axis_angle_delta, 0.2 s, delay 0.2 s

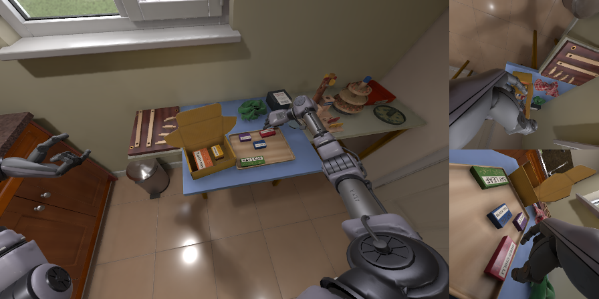R 546 -604 70, 41 -15 -90, 41 91 4, 34, tips 15 12 124, 23 80 126, 5 44 74, -11 40 66, -27 38 59. L 710 175 334, 42 -91 0, 41 19 89, 37, tips 15 -11 125, 24 -82 126, 5 -44 74, -11 -40 66, -27 -38 60. Base. Head -36 56. Camera 218 -42 715, 45 -33 -83, -59 -81 0

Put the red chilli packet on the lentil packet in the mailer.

right position: 0.0 0.0 -0.3; gripper: 4.5; thumb: 0.0 -0.9 0.0; index: 0.1 0.9 0.0; middle: 0.0 0.0 -0.1; ring: 0.0 0.0 0.0; little: 0.0 0.0 0.0
left position: 0.0 0.0 0.0; gripper: 3.8; thumb: 0.0 0.0 0.0; index: 0.0 0.0 0.0; middle: 0.0 0.0 0.0; ring: 0.0 0.0 0.0; little: 0.0 -0.1 0.0
base: 0.0 0.0 0.0
